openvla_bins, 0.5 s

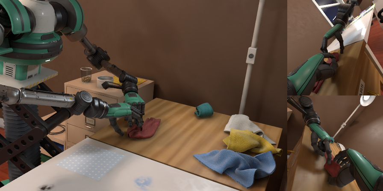R -54 114 1070, 35 78 52, 79 -54 28, 52, tips 15 15 125, 21 81 126, 4 82 125, -13 79 122, -27 82 109. L -50 115 1162, 3 99 -11, -23 11 97, 0, tips 33 -78 95, 28 -110 121, 5 -41 64, -10 -37 59, -22 -38 54. Base. Camera 670, 7 -94 -33

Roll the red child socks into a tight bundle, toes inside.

130 134 130 110 118 155 148 128 124 128 128 128 128 128 128 128 128 131 128 128 130 128 128 128 128 128 128 128 0 128 128 128 128 128 128 128 128 128 128 128 128 128 128 128 128 128 128
